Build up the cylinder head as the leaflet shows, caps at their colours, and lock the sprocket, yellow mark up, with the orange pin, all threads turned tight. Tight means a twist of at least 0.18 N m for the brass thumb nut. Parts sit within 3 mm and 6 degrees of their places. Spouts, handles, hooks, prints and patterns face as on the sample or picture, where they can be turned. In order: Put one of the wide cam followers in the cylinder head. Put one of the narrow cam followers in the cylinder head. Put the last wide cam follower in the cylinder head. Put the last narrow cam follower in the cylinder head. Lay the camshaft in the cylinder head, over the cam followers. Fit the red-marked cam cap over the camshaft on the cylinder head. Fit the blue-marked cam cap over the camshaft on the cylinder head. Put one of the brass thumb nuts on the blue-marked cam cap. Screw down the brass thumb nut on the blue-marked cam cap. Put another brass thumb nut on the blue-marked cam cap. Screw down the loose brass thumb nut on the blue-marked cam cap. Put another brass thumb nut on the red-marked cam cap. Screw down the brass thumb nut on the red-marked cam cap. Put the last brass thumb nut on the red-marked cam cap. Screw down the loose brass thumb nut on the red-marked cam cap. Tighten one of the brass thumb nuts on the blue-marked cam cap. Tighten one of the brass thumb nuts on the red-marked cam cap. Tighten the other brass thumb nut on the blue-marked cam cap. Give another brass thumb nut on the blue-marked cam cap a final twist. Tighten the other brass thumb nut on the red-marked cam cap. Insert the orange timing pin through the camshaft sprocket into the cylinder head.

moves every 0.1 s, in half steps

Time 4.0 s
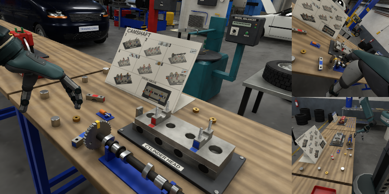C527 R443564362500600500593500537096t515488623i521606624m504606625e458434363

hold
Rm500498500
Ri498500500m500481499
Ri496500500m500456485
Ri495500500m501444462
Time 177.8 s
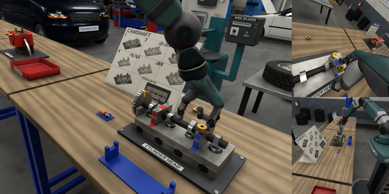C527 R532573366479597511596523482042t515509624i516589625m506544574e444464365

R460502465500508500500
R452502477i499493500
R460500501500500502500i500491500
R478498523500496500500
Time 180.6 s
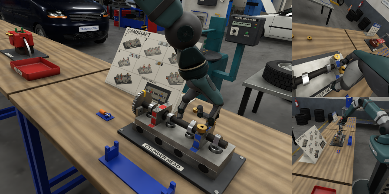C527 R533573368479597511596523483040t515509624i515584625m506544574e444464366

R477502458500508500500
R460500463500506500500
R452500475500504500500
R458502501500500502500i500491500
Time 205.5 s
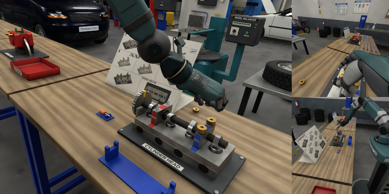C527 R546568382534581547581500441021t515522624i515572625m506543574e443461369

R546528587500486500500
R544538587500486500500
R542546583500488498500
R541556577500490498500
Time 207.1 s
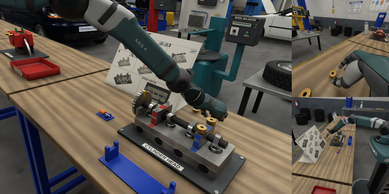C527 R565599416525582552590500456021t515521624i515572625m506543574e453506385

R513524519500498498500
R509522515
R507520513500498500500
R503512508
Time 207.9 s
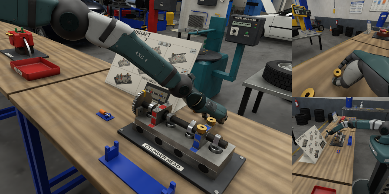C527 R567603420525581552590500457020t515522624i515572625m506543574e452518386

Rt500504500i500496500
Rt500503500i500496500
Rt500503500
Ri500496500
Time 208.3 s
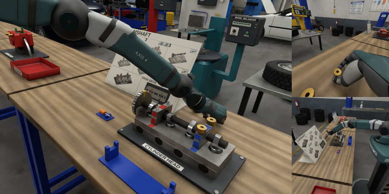C527 R567603420525581552590500457013t515527624i516568625m506543574e452518386

Rt500503500i500496500
Rt500499500
Rt500503499
Rt501509498i501492498m500500497
Rt501516496i501487496
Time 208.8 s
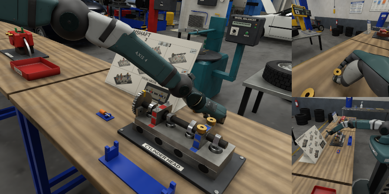C527 R567603420525581552590500457011t515529624i516565625m506543573e452518386

Ri502487496m500500497
R500496500t501515496i502485496m500500497
R500476500t501512497i502488497m500500497
R500456500t501507498i501492498m500500497
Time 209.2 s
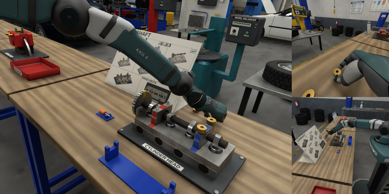C527 R567602420525581552590500457009t515530624i516565625m506543570e452516386

R500450500i501494498m500500497
R498460500t501506498m500500497
R500478502m500500497
R500492502t500506499m500500497
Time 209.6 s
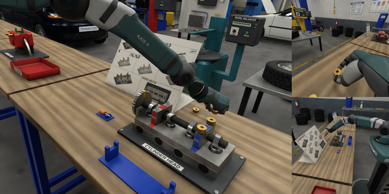C527 R567594420525581553590500457010t515529624i516565625m506543566e453506386

hold
hold
R484476493t501507499m500501499
R469452486500502500500
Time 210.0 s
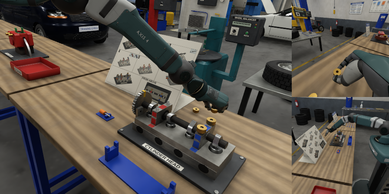C527 R566592419525581552590500457011t515529624i516565625m506543564e453503386

R449438477t501508498
R434442471500502500500t501510497i501492498m500501499
R426446469500502500500t501511497i501490498
R422450469t501512497i501488497
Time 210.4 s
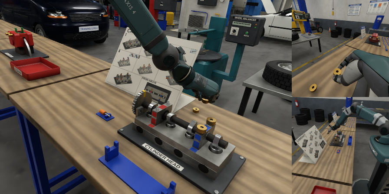C527 R551578413527581552590499455010t515530624i515565625m506545563e449479384

R420454467500502502500t501513496i501486496
R418458466500504502500t501515496i502485496
R416462466
R416468466500504500500
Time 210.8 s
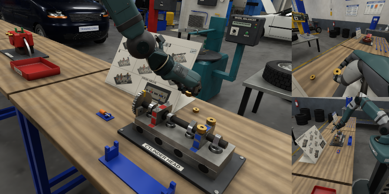C527 R536570406528581552589499454009t515530624i515565625m506545563e441460380

R416482466i503484495
R422496469500504502500
R443512478
R467524488
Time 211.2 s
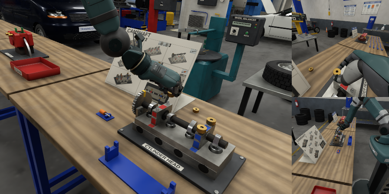C527 R519569399529581551587500451009t515530624i516565625m506545563e435452378

R486520495t501513496i501487496
Rt501508498i501492498
Rt501506498i501493498
R500500500
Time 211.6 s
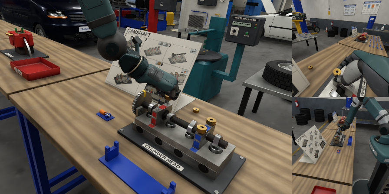C527 R518571399529581551587500451010t515530624i515565625m506545563e436453378

Ri501493498m500500501
R500502498
R498502498502500498500
R498502500
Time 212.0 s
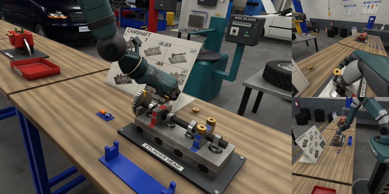C527 R518572399529581551587499451011t515529624i516565625m506545563e436453378

R500502500500500500500
hold
hold
R498504500
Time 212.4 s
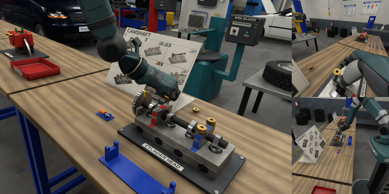C527 R518572399529581551587499451011t515529624i515565625m506545563e436453378

R498510500
R500514500
R500512500
R500508500
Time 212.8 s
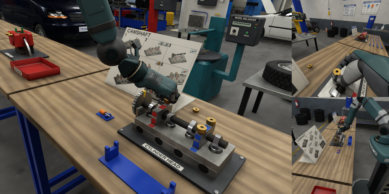C527 R518575399529581551587499451010t515529624i515565625m506545563e438455378

hold
Rt501508498i501492498
Rt501507499i501493499
Rt500505499i500495499
Rt500502500i500498500
Rt500499500i500501500
Rt500496500i500503500
hold
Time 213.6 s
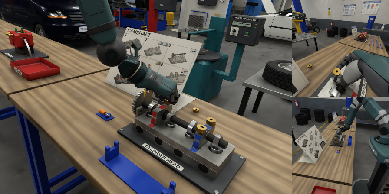C527 R518575399529581551587499451014t515527624i515567626m506545564e438455378

hold
Rt500498500i500501500m500499503
Ri500501500m500499506
R500500500498498502500t500494500i500505500m500498507
R498498498489492509500t500484500i500515500m500500506
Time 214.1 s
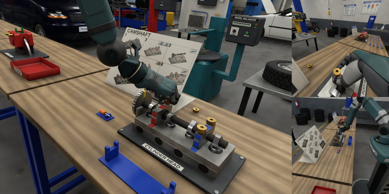C527 R518575399529581551587500451017t515524624i515570626m506543569e438455378

R496496496481486517500m500500505
R492496493479482519500
R490494493479480519500m500500502
R488496493479480519500m500500501
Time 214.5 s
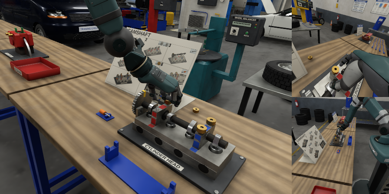C527 R516575397515590542592504460038t515510624i515583626m506543573e436452377

R488496493481480517500
R486496493483480515500
R484496495483478515500
R484496495483478515500
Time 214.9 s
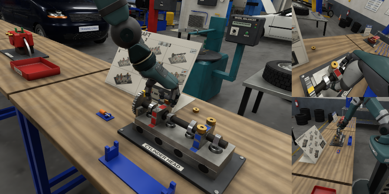C527 R512574395496596528596511475039t515509624i515584626m506543574e434450377

R484496497483476513500
R486496497485476513500
R490496499485476513500
R490496499485476511500
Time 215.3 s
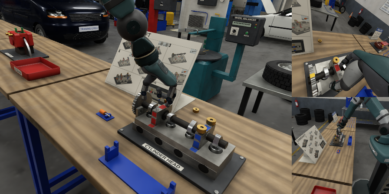C527 R509573394483597515598519491039t515509624i515584626m506543574e433449377

R490496503487476509500
R485498513492482505500
R482500523498490504500
R493500538500492502500
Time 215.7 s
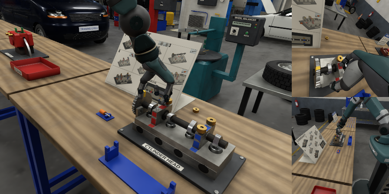C527 R506573396477597506597523503039t515509624i515584626m506543574e433449378

R511500547500492500500
R531502546500494500500i501503500
R544502537500496500500i501507500
R542502509500500500500i500509499
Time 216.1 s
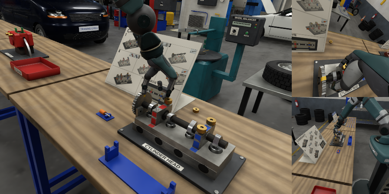C527 R510573404476597505597523507038t515509624i516582626m506543574e435452382

R527500482500504498500i500504499
R505498462500508498500i499500500
R485500455500510500500
R471502458500508500500
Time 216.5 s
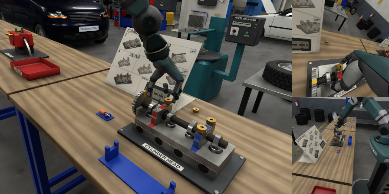C527 R513573398477597507597523503043t515509624i515590625m506543574e436453379

R458502467i500493500
R460500491500500500500i501491500
R473500516500496500500i501496500
R495500538500492502500i500500501
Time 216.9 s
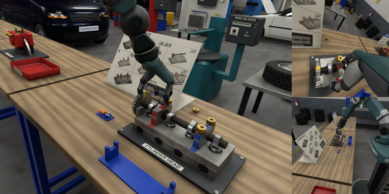C527 R506573395478597507597522502039t515509624i515583625m506543574e433449378

R513500547500492502500i500501500
R529500544500492500500i500505500
R542502535i500508500
R540502509500500500500i500510500
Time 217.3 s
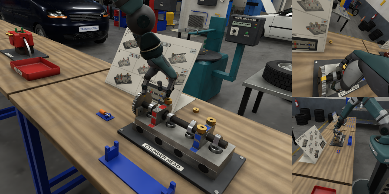C527 R510573404477597505597523507038t515509624i515582625m506543574e435452382

R527500484500504500500i500505500
R505500462500508500500i501500500
R487500453500510500500i500498500
R471500458500508500500
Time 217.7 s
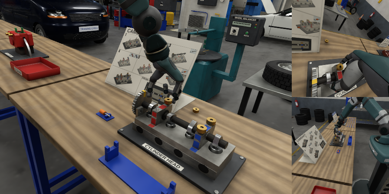C527 R513573400477597506597523504042t515509624i516590625m506543574e436453379

R458500467i499492500
R459500491500500500500i500490500
R473500516500496500500i500495500
R495500538500492500500i500500501
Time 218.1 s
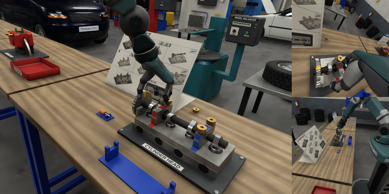C527 R505573396477597507597523502039t515509624i515582625m506543574e433449378

R513502547500490500500i500502500
R529500544500492500500
R542502535i501508500
R540502509i500509500
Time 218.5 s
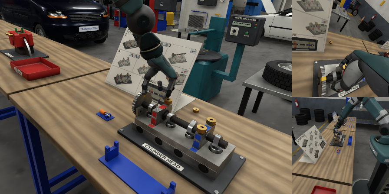C527 R510573404477597505597523507038t515509624i515582625m506543574e435452382

R527500482500504500500i500504500
R505498462500508500500i499500500
R487498455500510500500i500498500
R471500458500508500500
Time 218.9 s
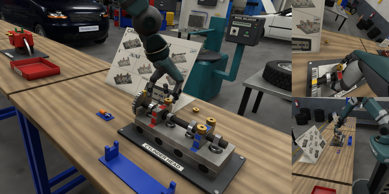C527 R513573399477597507597523503042t515509624i515590625m506543574e436453379

R458502465i500493500
R459500491500500500500i500491500
R473500518500496500500i500496500
R495500538500492502500i500500501
